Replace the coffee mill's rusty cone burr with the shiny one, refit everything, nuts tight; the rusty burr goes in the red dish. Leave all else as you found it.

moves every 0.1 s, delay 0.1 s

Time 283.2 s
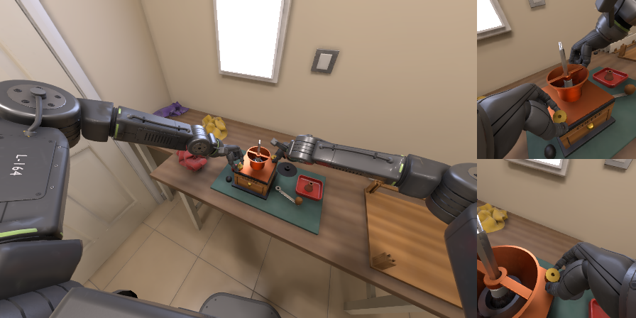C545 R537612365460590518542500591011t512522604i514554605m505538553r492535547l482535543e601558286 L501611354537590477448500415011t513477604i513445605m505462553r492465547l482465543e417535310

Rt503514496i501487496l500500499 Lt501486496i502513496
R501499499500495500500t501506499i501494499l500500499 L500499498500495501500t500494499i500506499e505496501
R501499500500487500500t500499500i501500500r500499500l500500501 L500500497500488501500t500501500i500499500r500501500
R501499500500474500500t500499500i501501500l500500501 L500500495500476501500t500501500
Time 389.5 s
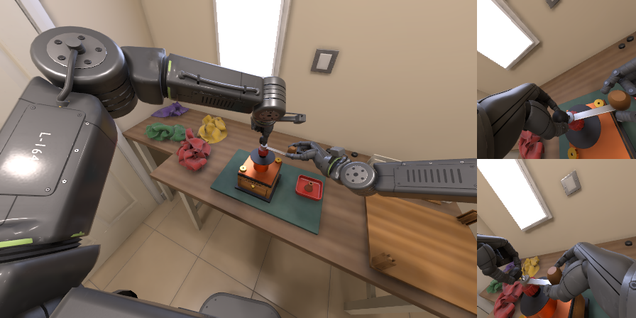C545 R543586348414536537540500592018t513518604i513561605m505536562r492534556l482533550e614531267 L521580355500600500494500400012t513478605i513445605m506462553r492464547l482465543e448519312

hold
hold
L499500500
L500501501
L500503502
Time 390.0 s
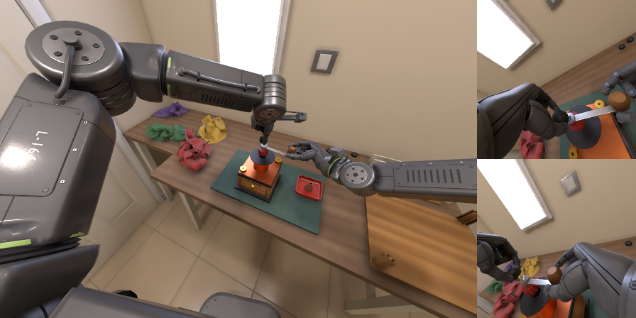C545 R543587348414536538540500592018t513518604i513561605m505536562r492534556l482533550e614531267 L521580356500600500494500400012t513478605i513445605m506462553r492464547l482465543e448519312

L500504501
L499504500
L499504499
L499504499
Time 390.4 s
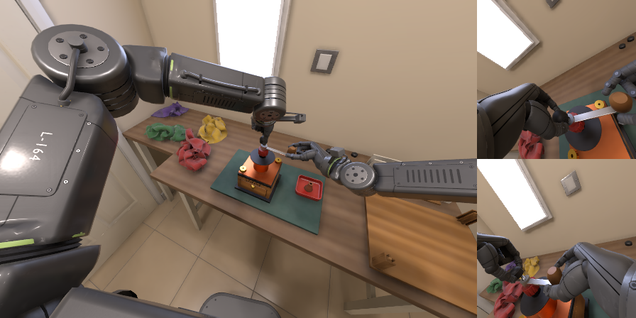C545 R543587348414536538540500592018t513518604i513561605m505536562r492534556l482533550e614531267 L522581356500600500494500400012t513478605i513445605m506462553r492464547l482465543e448520312

L499505499
L499505499
L499499499
hold
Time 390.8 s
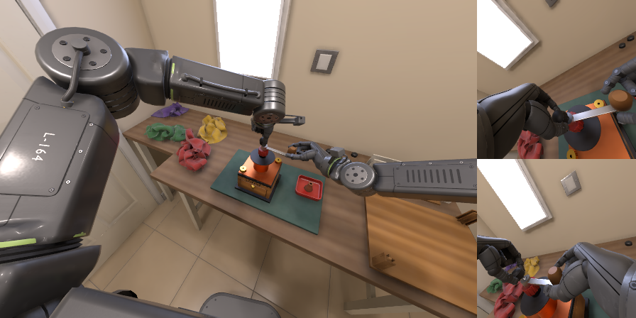C545 R543586348414536538540500592018t513518604i513561605m505536562r492534556l482533550e615531267 L522582356500600500494500400012t513477605i513445605m506462553r492464547l482465543e448520313

hold
hold
hold
hold
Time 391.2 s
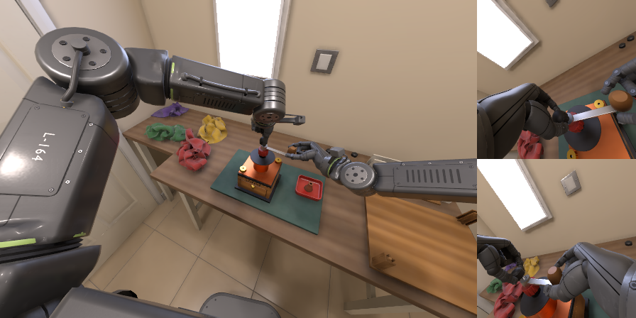C545 R543587348414536537540500592018t513518604i513561605m505536562r492534556l482533550e614531267 L522582356500600500494500400012t513477605i513445605m506462553r492464547l482465543e448520313

hold
L499500499
hold
L499501499
hold
